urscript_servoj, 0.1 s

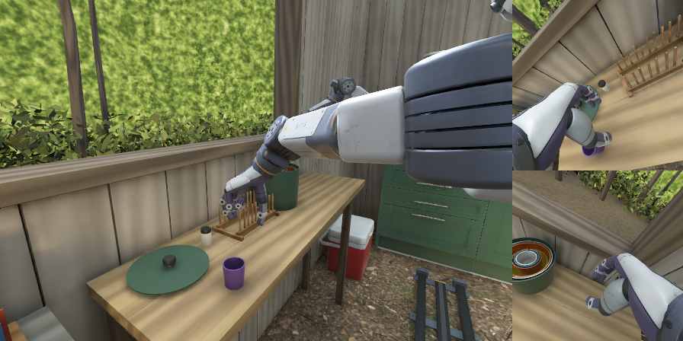R joints 72 49 -42 94 67 -85 38, 631 -263 286, 1 26 -97, 100 0 1, 38, tips 15 21 125, 24 73 126, 6 73 125, -10 41 66, -21 39 60. L joints 92 72 -101 112 56 -59 58, 553 352 115, 0 0 -100, -99 -13 0, 60, tips 15 -10 125, 24 -84 126, 6 -84 125, -10 -40 66, -21 -39 60. Torso joints 656. Base. Camera 226 785 362, 55 -80 -24, -82 -57 0
servoj([1.2481, 0.8467, -0.7366, 1.6359, 1.1635, -1.4899, 0.6708]) # right
rq_move(155) # right
set_thumb([0.015, 0.021, 0.125]) # right
set_index([0.024, 0.073, 0.126]) # right
set_middle([0.006, 0.073, 0.125]) # right
set_ring([-0.010, 0.041, 0.066]) # right
set_little([-0.021, 0.039, 0.060]) # right
servoj([1.6129, 1.2599, -1.7615, 1.9590, 0.9801, -1.0278, 1.0184]) # left
rq_move(97) # left
set_thumb([0.015, -0.010, 0.125]) # left
set_index([0.024, -0.084, 0.126]) # left
set_middle([0.006, -0.084, 0.125]) # left
set_ring([-0.010, -0.040, 0.066]) # left
set_little([-0.021, -0.039, 0.060]) # left
set_torso([0.656])
set_base([0.000, 0.000, 0.0000])

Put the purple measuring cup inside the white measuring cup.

set_index([0.023, 0.073, 0.126]) # right
set_middle([0.006, 0.073, 0.126]) # right
servoj([1.5723, 1.3812, -1.7633, 1.9428, 0.9873, -0.9453, 0.9304]) # left
rq_move(95) # left
set_thumb([0.015, -0.009, 0.125]) # left
set_index([0.023, -0.084, 0.126]) # left
set_middle([0.006, -0.085, 0.125]) # left
set_ring([-0.010, -0.041, 0.066]) # left
set_little([-0.021, -0.039, 0.059]) # left
